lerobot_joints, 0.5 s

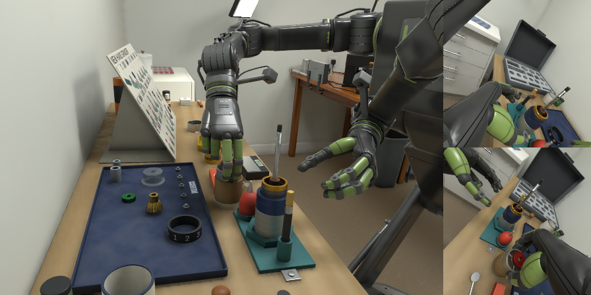R joints 84 43 -91 92 96 -50 -18, 524 -111 77, 0 0 -100, 44 90 0, 42, tips 16 18 125, 24 75 125, 6 75 125, -10 43 56, -22 42 51. L joints 100 -5 -131 120 46 -115 -127, 444 40 106, 89 -24 -39, -25 -97 3, 64, tips 15 -8 125, 24 -86 126, 6 -87 125, -10 -40 66, -22 -39 60. Torso joints 369. Base. Camera 859 405 350, -49 -80 -35, -86 51 3
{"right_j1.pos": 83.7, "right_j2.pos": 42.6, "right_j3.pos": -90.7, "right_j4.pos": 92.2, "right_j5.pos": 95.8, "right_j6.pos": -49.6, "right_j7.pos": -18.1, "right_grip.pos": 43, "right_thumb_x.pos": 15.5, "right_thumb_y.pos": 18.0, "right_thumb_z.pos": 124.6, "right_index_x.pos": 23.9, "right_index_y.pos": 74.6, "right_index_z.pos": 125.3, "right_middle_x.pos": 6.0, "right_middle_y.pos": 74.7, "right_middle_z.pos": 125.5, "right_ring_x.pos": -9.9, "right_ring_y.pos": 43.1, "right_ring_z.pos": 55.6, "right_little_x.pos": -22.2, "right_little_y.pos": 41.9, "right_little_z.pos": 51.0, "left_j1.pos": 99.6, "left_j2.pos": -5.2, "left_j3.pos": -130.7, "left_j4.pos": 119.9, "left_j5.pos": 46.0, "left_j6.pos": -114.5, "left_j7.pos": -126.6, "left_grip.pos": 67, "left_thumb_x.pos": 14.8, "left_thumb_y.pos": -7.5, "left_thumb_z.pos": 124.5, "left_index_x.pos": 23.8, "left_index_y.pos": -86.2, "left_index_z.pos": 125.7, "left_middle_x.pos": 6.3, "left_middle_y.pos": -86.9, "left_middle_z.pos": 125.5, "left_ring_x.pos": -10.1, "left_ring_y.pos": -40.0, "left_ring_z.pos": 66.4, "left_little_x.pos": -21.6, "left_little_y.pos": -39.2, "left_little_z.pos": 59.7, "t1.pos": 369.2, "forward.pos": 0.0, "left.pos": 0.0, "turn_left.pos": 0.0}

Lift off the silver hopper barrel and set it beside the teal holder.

{"right_j1.pos": 86.9, "right_j2.pos": 43.1, "right_j3.pos": -89.5, "right_j4.pos": 93.3, "right_j5.pos": 97.5, "right_j6.pos": -52.7, "right_j7.pos": -16.2, "right_grip.pos": 82, "right_thumb_x.pos": 15.5, "right_thumb_y.pos": -2.0, "right_thumb_z.pos": 123.7, "right_index_x.pos": 24.1, "right_index_y.pos": 94.5, "right_index_z.pos": 125.2, "right_middle_x.pos": 6.0, "right_middle_y.pos": 94.3, "right_middle_z.pos": 125.5, "right_ring_x.pos": -9.9, "right_ring_y.pos": 41.6, "right_ring_z.pos": 59.8, "right_little_x.pos": -21.7, "right_little_y.pos": 40.9, "right_little_z.pos": 55.0, "left_j1.pos": 93.4, "left_j2.pos": -1.6, "left_j3.pos": -128.7, "left_j4.pos": 110.2, "left_j5.pos": 36.1, "left_j6.pos": -112.3, "left_j7.pos": -137.1, "left_grip.pos": 67, "left_thumb_x.pos": 14.8, "left_thumb_y.pos": -7.1, "left_thumb_z.pos": 124.5, "left_index_x.pos": 23.8, "left_index_y.pos": -87.0, "left_index_z.pos": 125.6, "left_middle_x.pos": 6.3, "left_middle_y.pos": -86.7, "left_middle_z.pos": 125.4, "left_ring_x.pos": -10.2, "left_ring_y.pos": -40.8, "left_ring_z.pos": 66.4, "left_little_x.pos": -21.2, "left_little_y.pos": -38.9, "left_little_z.pos": 59.8, "t1.pos": 368.7, "forward.pos": 0.0, "left.pos": 0.0, "turn_left.pos": 0.0}
